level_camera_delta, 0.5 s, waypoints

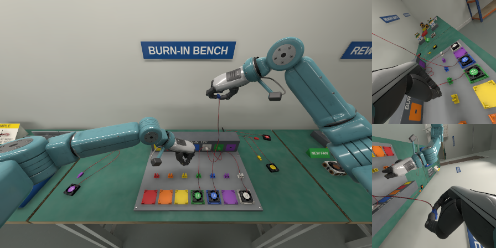R 117 202 434, -6 81 58, -100 -7 0, 1, tips 20 34 106, 19 55 107, 7 45 63. L 1 437 316, 4 100 1, -95 5 -31, 0, tips 15 -39 125, 17 -49 125, 6 -44 72. Base. Head 0 37. Camera 518, 0 60 80, 100 0 0

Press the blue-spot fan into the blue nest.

R500500500500500500499t500508496i501493496m500500500 L500500500500500500500t500497499i500498500m500500501
